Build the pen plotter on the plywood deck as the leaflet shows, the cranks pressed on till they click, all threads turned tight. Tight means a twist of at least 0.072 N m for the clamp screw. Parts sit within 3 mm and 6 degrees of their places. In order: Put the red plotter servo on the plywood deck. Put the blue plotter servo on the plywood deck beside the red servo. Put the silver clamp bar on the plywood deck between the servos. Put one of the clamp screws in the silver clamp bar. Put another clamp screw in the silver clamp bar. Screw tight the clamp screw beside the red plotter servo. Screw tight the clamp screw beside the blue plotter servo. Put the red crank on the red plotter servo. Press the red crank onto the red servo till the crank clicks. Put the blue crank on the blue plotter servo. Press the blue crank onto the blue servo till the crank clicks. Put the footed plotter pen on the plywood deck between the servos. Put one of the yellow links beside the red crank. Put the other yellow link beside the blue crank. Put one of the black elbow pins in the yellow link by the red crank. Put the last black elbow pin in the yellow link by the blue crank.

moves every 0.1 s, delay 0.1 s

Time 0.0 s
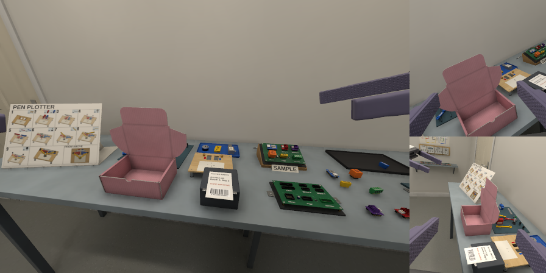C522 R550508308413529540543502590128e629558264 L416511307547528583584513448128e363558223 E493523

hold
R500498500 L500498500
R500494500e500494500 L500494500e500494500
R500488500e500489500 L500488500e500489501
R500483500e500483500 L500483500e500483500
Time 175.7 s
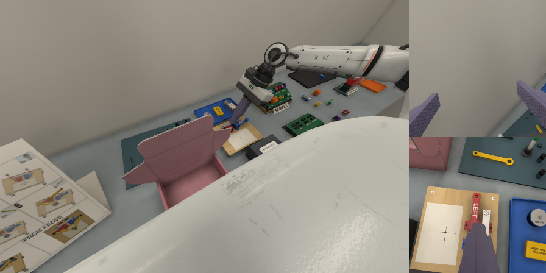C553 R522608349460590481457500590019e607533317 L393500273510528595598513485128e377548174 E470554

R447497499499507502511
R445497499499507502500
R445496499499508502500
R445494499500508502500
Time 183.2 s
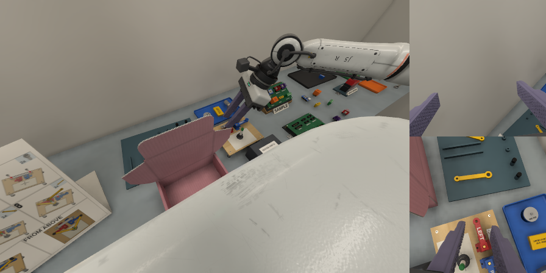C553 R511598342464593495488501599070e609532315 L393500273510528595598513485128e377548175 E470554

R451504505501490494540e446485543
R453512497502489495540e446491535
R457521487502488494526e449496528
R463526481503490493500e448500523
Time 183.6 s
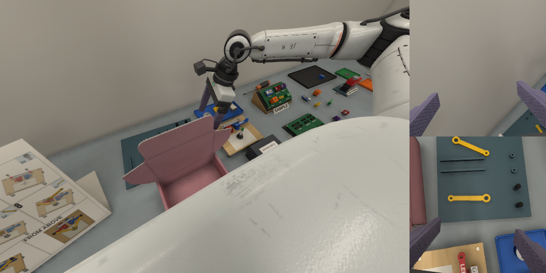C553 R494603340473596492474501596126e585527331 L393500273510528595598513485128e377548174 E470554

R468528479503492492500e450501518
R476523481503494494500e458502512
R484517486502495496500e471503507
R493509492e486500502
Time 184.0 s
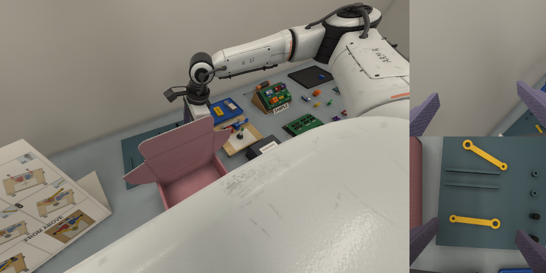C553 R483615332484598493464500593126e567529337 L393501273511528595598513485128e377549175 E470554

Re496500499 Le500500498
R500499500500500500500
hold
hold
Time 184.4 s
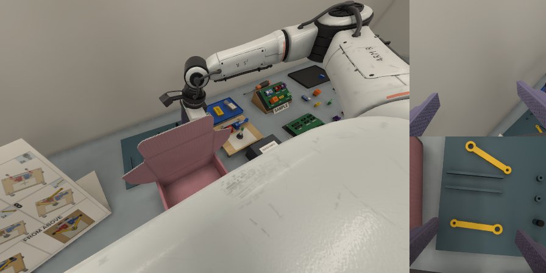C553 R482614332484599493464500593126e566528337 L393500273511528595598513485128e377548175 E470554

R499508499
R499516498
R498521498
R498522499
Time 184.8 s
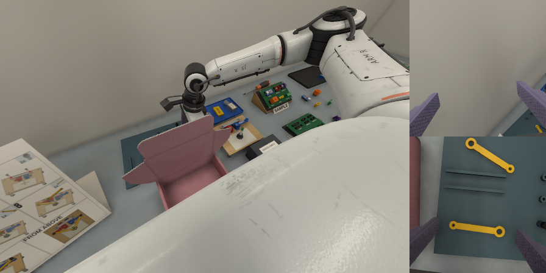C553 R482621331484599493463500593126e564530338 L393500273511528595598513485128e377548175 E470554

R499518499
R500511500
R500505500
hold
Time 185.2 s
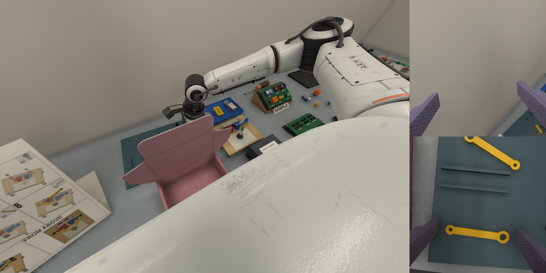C553 R482625331484598493464500593126e563533338 L393500273511528595598513485128e377548175 E470554

hold
R500500500500500500460
R500500500500500500460
R500500500500500500460
hold
R500500500500500500460
R500500500500500500460
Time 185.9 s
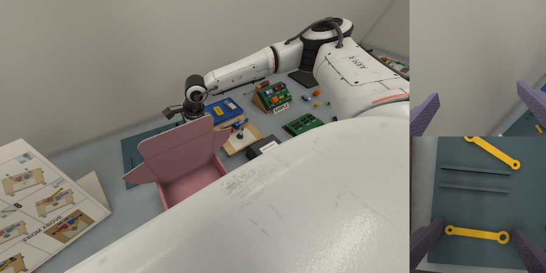C553 R482625331484598493464500593105e563533338 L393500273511528595598513485128e377548175 E470554

R500500500500500500490
R500500500500500500490
R500500500500500500490
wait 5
R500494500500504500500
R501488501500510500500
R503484502500519500500
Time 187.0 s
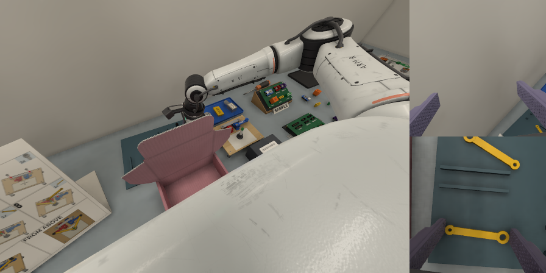C553 R482623331484598494468500595105e564532338 L393500273511528595598513485128e377548175 E470554

R506483503500526500500
R511479505500529500500
R517474506500529500500
R524469507500529500500e527483492
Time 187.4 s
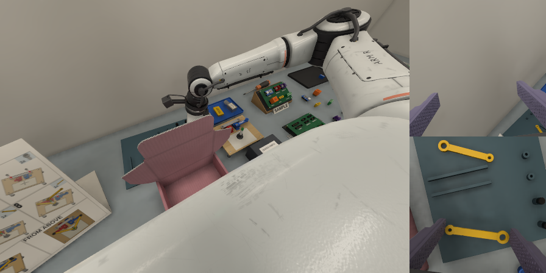C553 R485615333483598501506500600105e571528336 L393500273511528595598513485128e377548175 E470554

R530466508500530500500
R533468508500530500500
R534472508499529499500
R535478507499529499500
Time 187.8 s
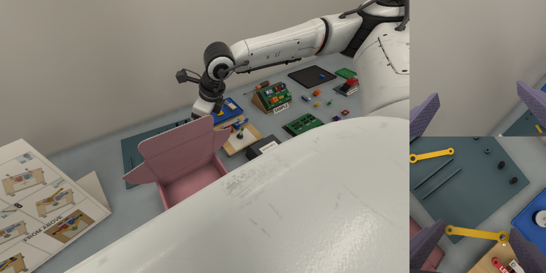C553 R500600337485598509553500585105e585523331 L393500273511528595598513485128e377548175 E470554

R534484506500530499500
R534490505500530499500
R533496505500529500500
R530502504500529500500e518504488
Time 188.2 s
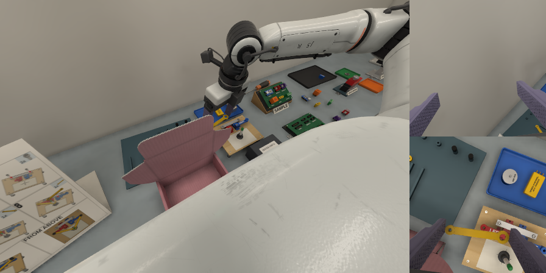C553 R515595339490598515585500553105e597524324 L393500273511528595598513485128e377548175 E470554

R526507503500530500500e512502491
R520509502500530500500
R514511501499529500500
R509510501499526499500
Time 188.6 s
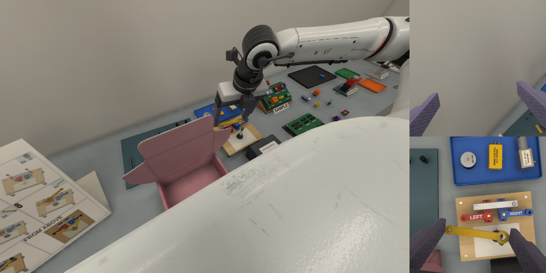C553 R524598340496598517599501516105e601525322 L393500273511528595598513485128e377548175 E470554

R505507501500522499500
R502503500501513500500
hold
R500500500
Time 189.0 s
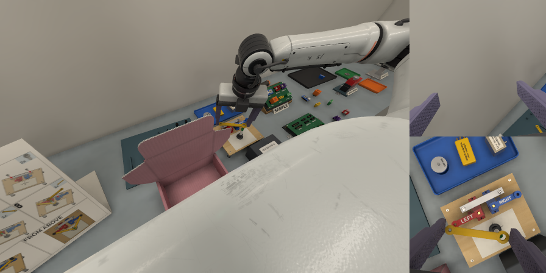C553 R526600340502598518599500490105e599525323 L393500273511528595598513485128e377548175 E470554

hold
hold
hold
R500505499
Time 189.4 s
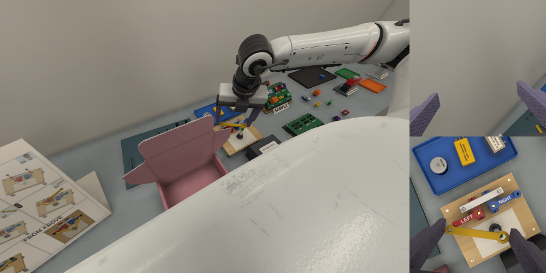C553 R526600340501598518600500490105e599525323 L393500273511528595598513485128e377548175 E470554

R499509498499501500500
R499510499
R500508500
hold
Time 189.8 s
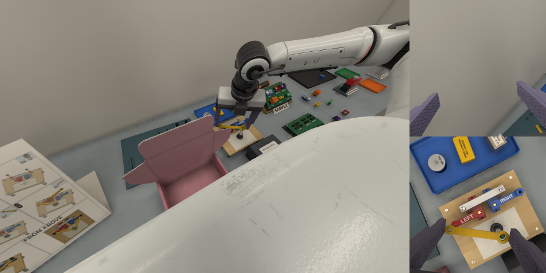C553 R525604340502599517599500489105e598526324 L393500273511528595598513485128e377548175 E470554

R500501500
hold
hold
R500507500
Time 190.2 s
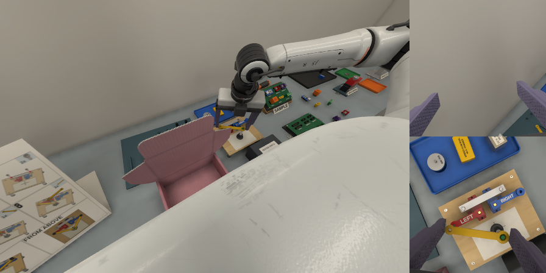C553 R525605340502599517599500489105e598527324 L393500273511528595598513485128e377548175 E470554

R501514500
R501516500
R500515500
R500512500e500500501
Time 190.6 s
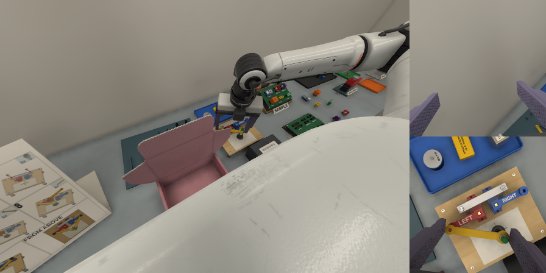C553 R526611340502599517599500489105e598529324 L393500273511528595598513485128e377548175 E470554

R500508500
R500503500
hold
hold
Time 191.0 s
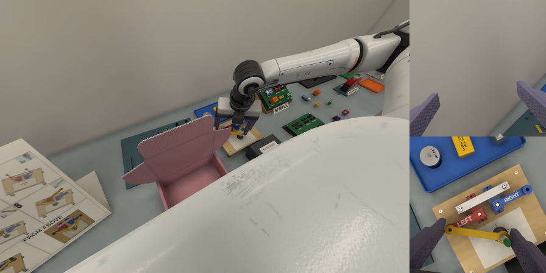C553 R526613340502599517599500489105e597528324 L393500273511528595598513485128e377548175 E470554

R500500500500500500510
hold
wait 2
R499496500500496500500
R497488501501489500500
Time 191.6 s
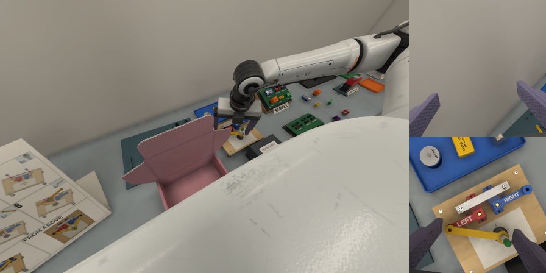C553 R526613340502599517599500490115e598528324 L393500273511528595598513485128e377548175 E470554

R489479502501483500504
R478472504501478500500
R466471504501475500504
R457475500501475500500
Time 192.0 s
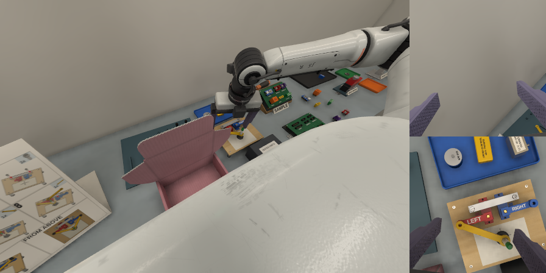C553 R516601341496598518597500523123e594524326 L393500273511528595598513485128e377548175 E470554

R451483495502474501503e465483516
R448491491502473501500
R447498488502473501500
R447504485502473502500
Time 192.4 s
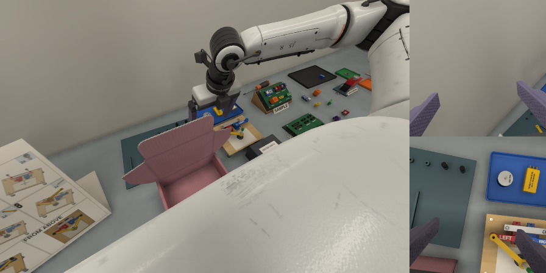C553 R494597338488598517581499559126e576519333 L393500273510528595598513485128e377548175 E470554

R448507483502473503500
R449509483501475502500e459502508
R450513483501476502500e458504506
R452518483500476502500e460509504
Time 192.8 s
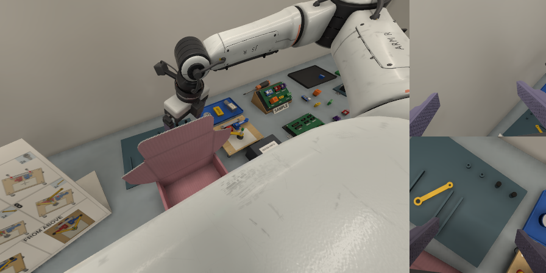C553 R475600331481597514556500583126e557520337 L393500273510528595598513485128e377548175 E470554

R455522482500476501500
R459525481500474501500
R465523482500475502500
R475519486500480502500
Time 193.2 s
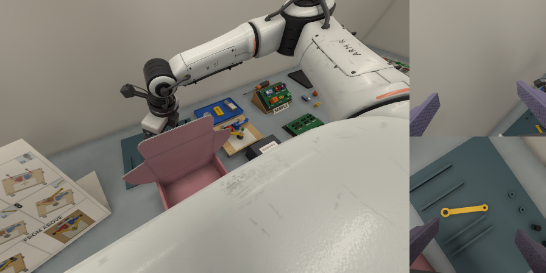C553 R456610323476597505521500598126e541527337 L393500273510528595598513485128e377548175 E470554

R485512492501487501500
R494505497
R499501499500499501500
hold
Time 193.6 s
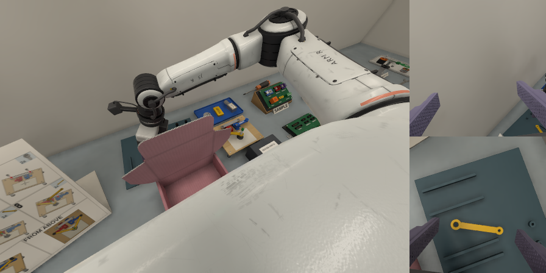C553 R450614320474597502505500600126e538529337 L393500273511528595598513485128e377548175 E470554

hold
R499508501
R497517501
R497522501
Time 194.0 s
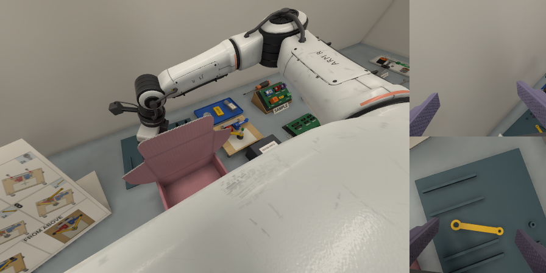C553 R450616320474597501505500600126e537532337 L393500273511528595598513485128e377548175 E470554

R497521501
R498517500
R499511500500500500500
R500505500
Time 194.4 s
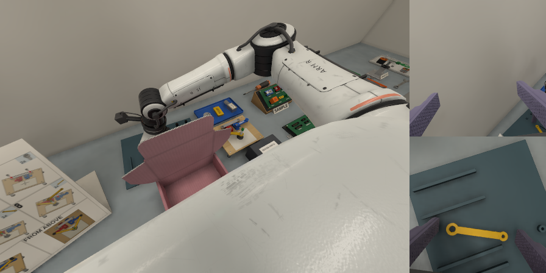C553 R449624320474597501505500600126e535536336 L393500273511528595598513485128e377548175 E470554

R500502500
hold
hold
R500500500500500500460
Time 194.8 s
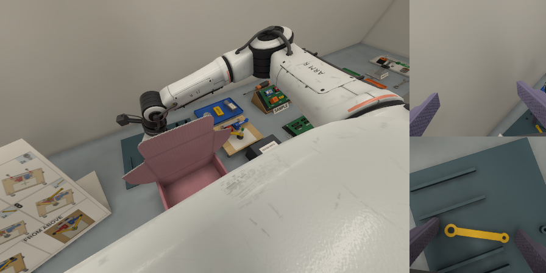C553 R448625320474597501505500600126e535536336 L393500273511528595598513485128e377548175 E470554

R500500500500500500460
R500500500500500500460
hold
R500500500500500500460
R500500500500500500490
R500499500500500500490
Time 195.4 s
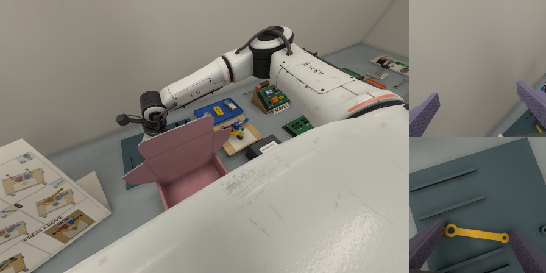C553 R448625320474597501505500600105e535536336 L393500273511528595598513485128e377548175 E470554

R500499500500500500490
R500500500
hold
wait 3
R503492501500501500500
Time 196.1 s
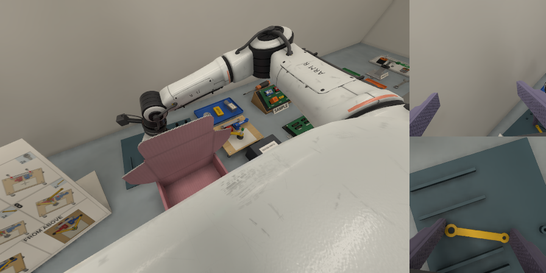C553 R448625320474597501505500600105e535536336 L393500273511528595598513485128e377548175 E470554

R507483504500502500500e510487502
R519477511500504500500e522482504
R531475517500505500500
R539475522500506500500
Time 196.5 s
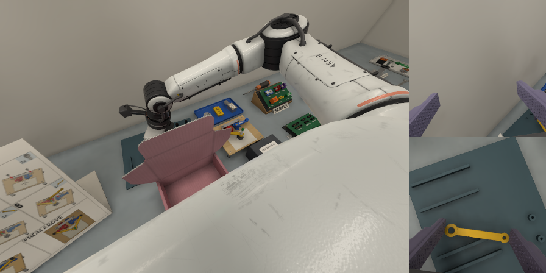C553 R459615326473596503511500599105e545530338 L393501273511528595598513485128e377548175 E470554

R542476524500507499500
R543477524499508498500
R544479524499509497500
R546483522499510497500e541490492
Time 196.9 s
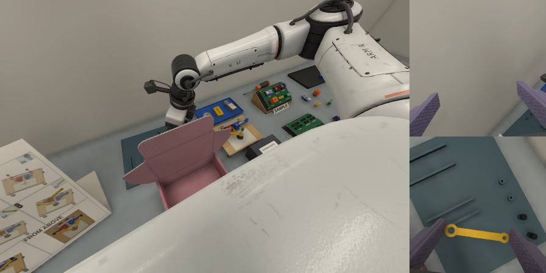C553 R475606335476597505522500598105e565525337 L393501273511528595598513485128e377548175 E470554

R549487518500511497500
R552490513500509497500
R553493511500507498500
R553495510500505499500
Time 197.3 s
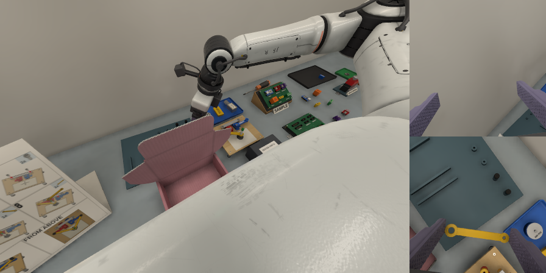C553 R497601341479597508535500594105e585524331 L393500273511528595598513485128e377548175 E470554

R553496509500504500500
R553496508500504500500
R553496507500503500500
R553498507500503500500
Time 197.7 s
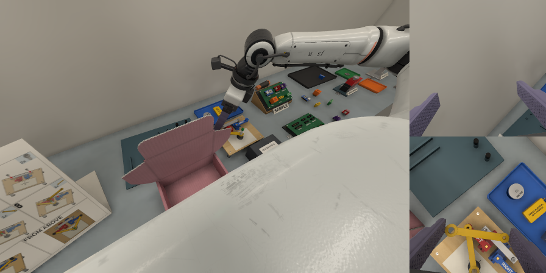C553 R523599345478597510541500591105e607530317 L393500273511528595598513485128e377548175 E470554

R550499507501503501500
R540501506501502501500
R528504504501501501500
R514504502
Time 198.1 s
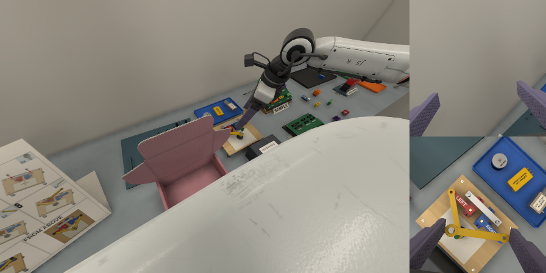C553 R538600347476597511543500590105e619535302 L393500273511528595598513485128e377548175 E470554

hold
R500500500
R500500500
hold
R500504501
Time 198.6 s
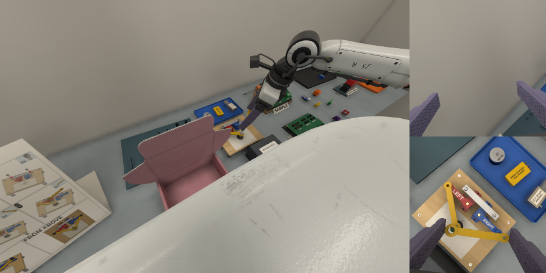C553 R539600347477597512543499590105e619535301 L393500273511528595598513485128e377548175 E470554

R500509501499501500500
R500510500
R500507500
R500504500
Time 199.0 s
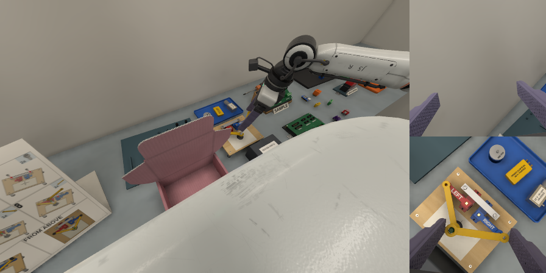C553 R539604348477597511544500590105e619535302 L393500273511528595598513485128e377548175 E470554

R500501500
hold
hold
hold
R500506500
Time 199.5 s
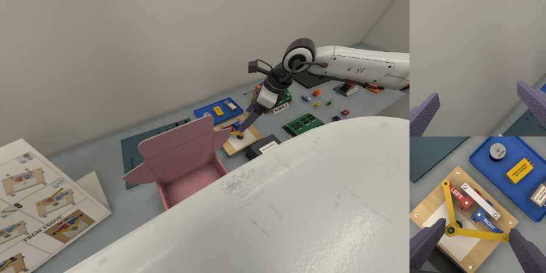C553 R539604348477597511544500590105e619535302 L393500273511528595598513485128e377548175 E470554

R500512500
R500514500
R500513500
R500510500
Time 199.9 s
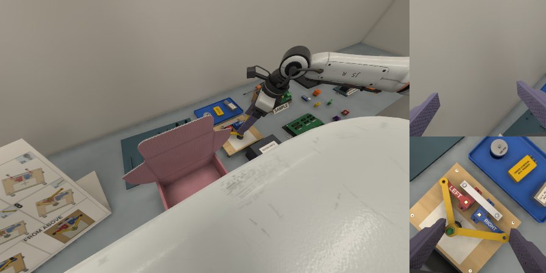C553 R539610348477597511544500590105e619535302 L393500273511528595598513485128e377548175 E470554

R500507500
hold
hold
R500500500
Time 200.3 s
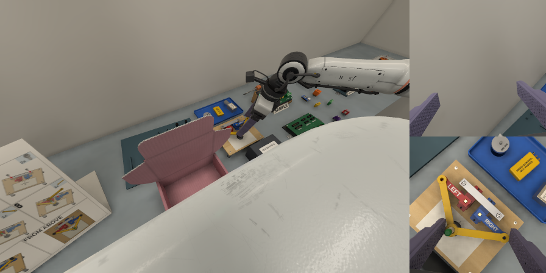C553 R539611348477597511544500590105e619535302 L393500273511528595598513485128e377548175 E470554

hold
R500500500500500500510
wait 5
R499498500
R495490502501498501500
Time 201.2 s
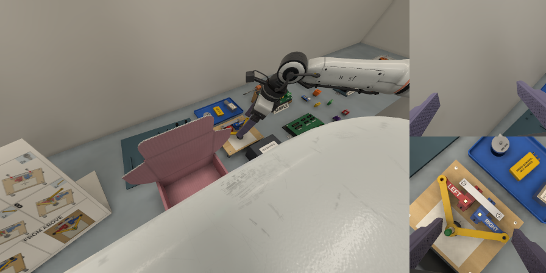C553 R539611348477597511544500590115e619535302 L393500273511528595598513485128e377548175 E470554

R488482504501497502466
R474478507502496503500
R460478511502495504460
R453479513502494505460e475485531 Le500500499
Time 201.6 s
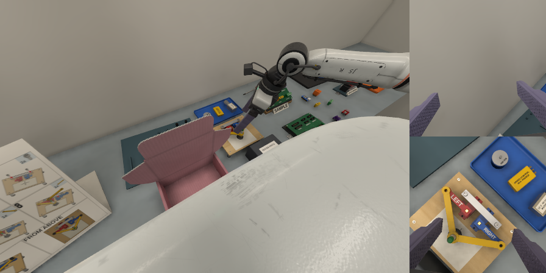C553 R531604350473596512539500592109e614533309 L393500273511528595598513485128e377548175 E470554

R451481512501493505460
R451481512502491506460
R450483511502489508460
R449484511502488509461
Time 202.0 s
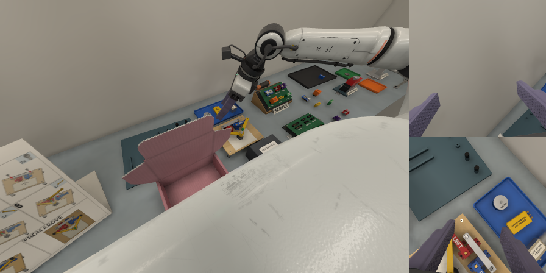C553 R507594356462592510525500597050e602527321 L393500273510528595598513485128e377548175 E470554

R449485510502489508500
R449486510502491507500
R452487509501493506500
R462490508501496504500
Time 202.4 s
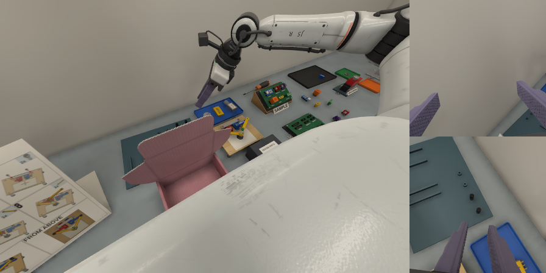C553 R488589360453588506512500599033e587525330 L393500273510528595598513485128e377548175 E470554

R474493506501498502500e478494509
R487497503e489495504
R496499501500500501500
hold
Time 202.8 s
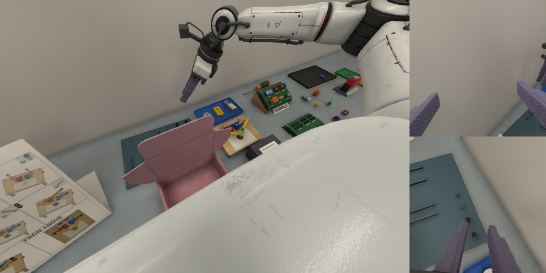C553 R478587362451587505509500600033e581523332 L393501273511528595598513485128e377548175 E470554

hold
R500510500
R498520500500499500500
R497527500500498500500
